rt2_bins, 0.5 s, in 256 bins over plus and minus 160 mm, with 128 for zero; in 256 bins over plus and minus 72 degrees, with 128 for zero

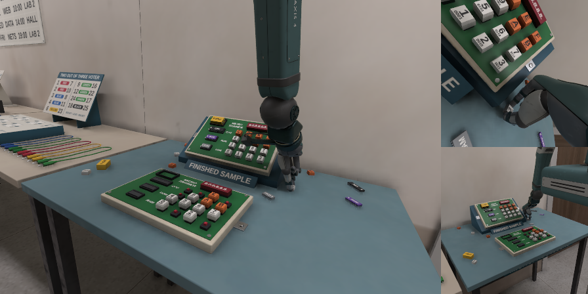R 629 -139 17, 1 -21 -98, 100 3 1, 6, tips 15 31 125, 16 60 126, 6 44 74. Base. Camera 63 -249 272, 82 50 -29, 53 -85 5

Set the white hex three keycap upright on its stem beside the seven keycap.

0 117 124 128 128 128 126 242 128 128 128 128 128 128 128 128 126 128 128 128
